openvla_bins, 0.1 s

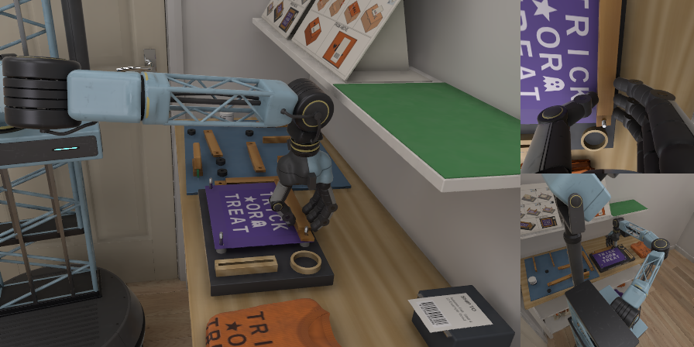R 95 96 1039, 2 82 57, 98 -12 14, 24, tips 0 -27 176, 30 19 177, 0 21 177, -30 21 178. Base. Camera 621, 4 -89 -45

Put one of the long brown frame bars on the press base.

128 128 128 128 128 128 16 128 122 130 128 128 128 128 130 129 128 131 129 128 128 128
